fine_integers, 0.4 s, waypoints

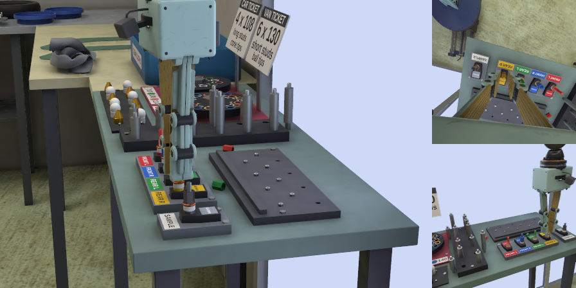R 591 -390 871, 0 0 -100, 99 13 0, 22. Camera -410 -229 1208, 93 -20 -29, -21 -98 0
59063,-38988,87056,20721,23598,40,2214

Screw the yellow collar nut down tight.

59112,-39028,87054,20686,23629,35,802
